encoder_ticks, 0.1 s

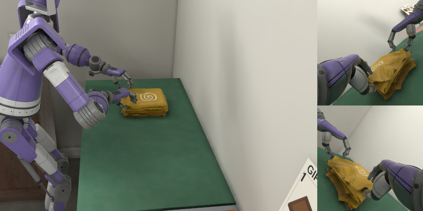R joints 58 41 -91 117 -39 -59 93, 434 -14 82, 53 21 -82, 76 30 57, 33, tips 15 23 125, 21 71 125, 4 71 125, -12 72 122. L joints 21 55 -34 105 -69 5 114, 461 175 77, 45 -35 -82, -64 51 -57, 32, tips 15 -23 125, 21 -70 125, 4 -71 125, -13 -71 122. Torso joints 477. Base. Camera 94 -1563 985, 27 83 -50, 96 -28 4
2703,2510,1008,3378,1609,1377,3110,33,15,23,125,21,71,125,4,71,125,-12,72,122,2288,2675,1665,3248,1260,2110,3340,32,15,-23,125,21,-70,125,4,-71,125,-13,-71,122,477,0,0,2048

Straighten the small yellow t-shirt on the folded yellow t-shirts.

2691,2523,1006,3413,1602,1357,3097,46,15,16,125,21,77,125,4,78,125,-12,78,122,2253,2701,1688,3282,1271,2100,3338,46,15,-16,124,21,-77,125,4,-78,125,-13,-78,122,477,0,0,2048
